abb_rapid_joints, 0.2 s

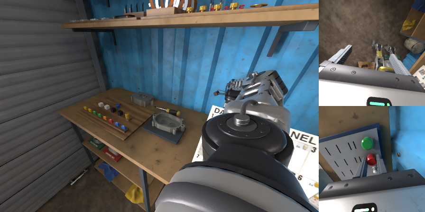R joints 77 103 -121 37 -51 68 -74, 54 -783 63, 0 0 -100, -1 -100 0, 26. L joints -9 127 29 112 130 -90 35, 340 301 354, 0 0 -100, 0 -100 0, 110. Torso joints 462. Base. Head -58 32. Camera 87 -76 507, 45 -72 -53, -85 -53 0
T_ROB_R: MoveAbsJ [76.6,103.1,-120.8,36.8,-50.9,68.1,-74.3], vmax, fine, tool0;
T_ROB_R: g_MoveTo 26.0;
T_ROB_L: MoveAbsJ [-8.5,127.2,29.0,112.4,130.4,-90.3,35.1], vmax, fine, tool0;
T_ROB_L: g_MoveTo 110.0;
Set_torso [461.7];
Set_base [0.0,0.0,0.0];
Set_head [-58.0,32.0];

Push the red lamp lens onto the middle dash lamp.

T_ROB_R: MoveAbsJ [79.5,101.3,-127.3,34.4,-47.0,67.4,-76.0], vmax, fine, tool0;
T_ROB_R: g_MoveTo 0.0;
T_ROB_L: MoveAbsJ [-8.7,127.5,29.2,112.4,130.6,-90.2,35.3], vmax, fine, tool0;
Set_base [0.1,0.0,0.0];
Set_head [-57.9,32.0];
